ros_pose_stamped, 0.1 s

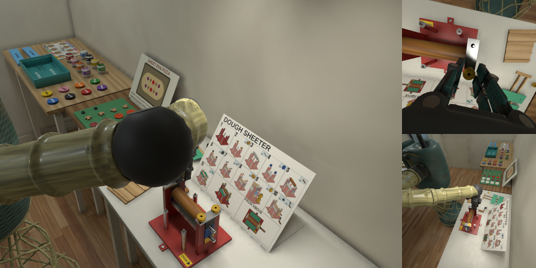R 640 -141 190, -8 0 -100, -11 99 1, 29. Base. Camera 342 -882 913, 36 73 -58, 91 -42 3
pose: {position: {x: 0.6400, y: -0.1411, z: 0.1905}, orientation: {x: 0.053, y: -0.998, z: -0.002, w: 0.038}}
gripper: {position: 0.0290}
base: {forward: 0.0000, left: 0.0000, turn_left: 0.000}

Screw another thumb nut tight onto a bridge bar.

pose: {position: {x: 0.6402, y: -0.1413, z: 0.1903}, orientation: {x: -0.047, y: -0.998, z: 0.004, w: 0.038}}
gripper: {position: 0.0150}
